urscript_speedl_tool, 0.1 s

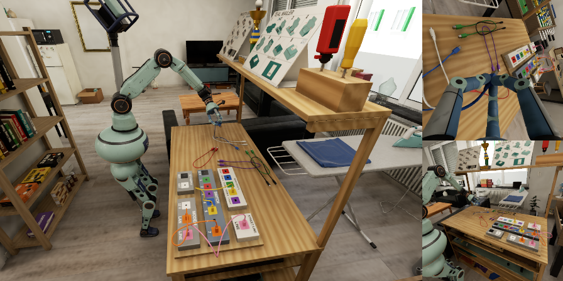R 54 559 1203, 40 63 -67, -70 -27 -67, 5, tips 0 -13 145, 5 3 142, -11 7 145. Base. Camera 1580, 0 50 87, 100 0 0

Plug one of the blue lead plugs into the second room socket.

speedl(in_tool([0.033, 0.044, -0.079, -0.14, -0.36, 1.10]), a=5)
rq_move(255)
set_thumb([0.000, -0.021, 0.017])
set_index([0.024, 0.014, 0.021])
set_middle([-0.024, 0.009, 0.019])
set_base([0.000, 0.000, 0.00])
